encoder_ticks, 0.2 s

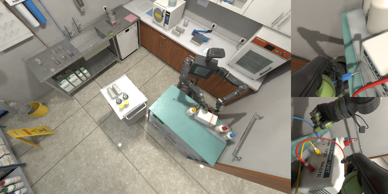R joints 101 2 -115 84 -147 29 -134, 567 168 138, 61 7 -79, 22 94 26, 71, tips 15 -12 123, 15 106 124, 6 43 74, -10 40 66, -21 39 60. L joints 103 59 -119 105 73 -78 144, 485 338 49, 19 -34 -92, 0 -94 34, 0, tips 17 -37 106, 19 -53 107, 7 -45 63, -10 -43 56, -22 -41 51. Torso joints 430. Base. Camera 1235 -370 1513, -38 -14 -91, -37 93 1
3201,2073,743,3008,377,2375,524,71,15,-12,123,15,106,124,6,43,74,-10,40,66,-21,39,60,3215,2716,699,3237,2879,1163,3689,0,17,-37,106,19,-53,107,7,-45,63,-10,-43,56,-22,-41,51,430,0,0,2048

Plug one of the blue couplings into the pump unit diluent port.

3201,2073,743,3008,377,2376,524,71,15,-12,123,15,105,124,6,43,74,-10,40,66,-21,39,59,3211,2697,703,3203,2903,1153,3658,0,19,-51,98,22,-40,99,7,-45,63,-10,-43,56,-22,-41,51,430,0,0,2048
